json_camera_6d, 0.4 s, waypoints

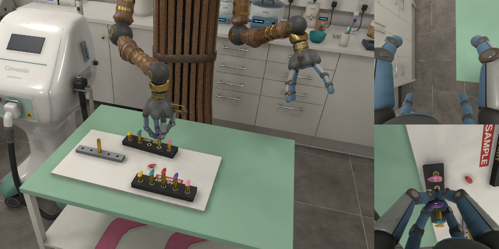R -116 42 1434, -4 83 55, -94 16 -31, 9, tips 0 -13 178, 14 0 178, 0 15 178, -15 0 178. L 501 -125 1395, 21 98 3, -91 21 -35, 195, tips 0 110 179, 110 0 179, 0 -110 179, -110 0 179. Base. Camera 1721, 4 -83 -55
{"right": {"position": [-0.116, 0.042, 1.434], "rotation": [0.341, 0.534, -0.774, -0.939, 0.156, -0.306], "gripper": 0.009, "thumb": [0.000, -0.013, 0.178], "index": [0.014, 0.000, 0.178], "middle": [0.000, 0.015, 0.178], "ring": [-0.015, 0.000, 0.178]}, "left": {"position": [0.501, -0.125, 1.395], "rotation": [0.347, -0.050, -0.937, -0.914, 0.205, -0.350], "gripper": 0.195, "thumb": [0.000, 0.110, 0.179], "index": [0.110, 0.000, 0.179], "middle": [0.000, -0.110, 0.179], "ring": [-0.110, 0.000, 0.179]}, "base": [0.000, 0.000, 0.000]}

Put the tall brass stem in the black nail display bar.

{"right": {"position": [-0.116, 0.051, 1.439], "rotation": [0.342, 0.533, -0.774, -0.939, 0.156, -0.307], "gripper": 0.000, "thumb": [0.000, 0.001, 0.170], "index": [-0.007, 0.000, 0.165], "middle": [0.000, -0.006, 0.165], "ring": [0.005, 0.000, 0.166]}, "left": {"position": [0.500, -0.125, 1.395], "rotation": [0.347, -0.050, -0.937, -0.914, 0.206, -0.349], "gripper": 0.195, "thumb": [0.000, 0.110, 0.179], "index": [0.110, 0.000, 0.179], "middle": [0.000, -0.110, 0.179], "ring": [-0.110, 0.000, 0.179]}, "base": [0.000, 0.000, 0.001]}
